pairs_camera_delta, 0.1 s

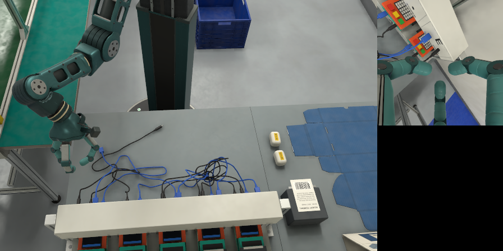R -316 118 847, 2 94 34, -82 21 -54, 28, tips 0 -23 136, 19 11 137, -19 11 136. Base. Camera 1086, 4 -52 -85

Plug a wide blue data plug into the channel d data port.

position x=-1 y=+3 z=+0 rotation rx=+0.1 ry=+0.0 rz=+0.0 thumb thumb_x=+0 thumb_y=+0 thumb_z=+1 index index_x=+0 index_y=+0 index_z=+0 middle middle_x=+0 middle_y=+0 middle_z=+0 | base forward=+0 left=+0 turn_left=+0.0
